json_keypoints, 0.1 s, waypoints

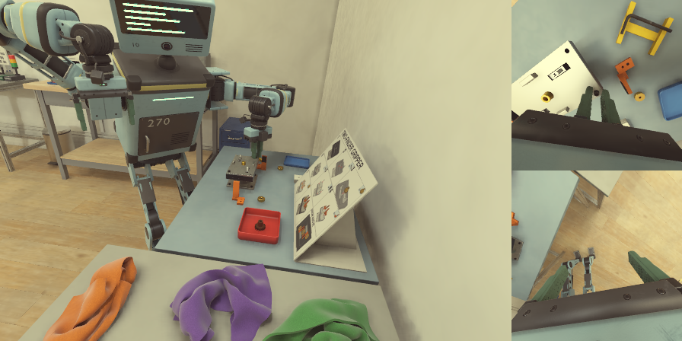R 407 -288 293, 0 0 -100, 0 -100 0, 110. L 425 240 91, 0 0 -100, 1 100 0, 16. Base. Camera 1218 -417 531, -69 57 -45, 61 79 7
{"right": {"points": [407.0, -288.1, 413.3, 407.4, -223.0, 293.3, 407.4, -353.0, 293.3]}, "left": {"points": [424.6, 239.5, 211.2, 425.2, 257.7, 91.2, 424.7, 221.4, 91.2]}, "base": [0.0, 0.0, 0.000]}

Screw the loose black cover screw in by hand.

{"right": {"points": [406.7, -287.7, 414.0, 406.8, -222.7, 294.0, 406.8, -352.7, 294.0]}, "left": {"points": [424.9, 239.0, 210.9, 413.1, 252.8, 90.9, 437.1, 225.6, 90.9]}, "base": [0.0, 0.5, 0.000]}
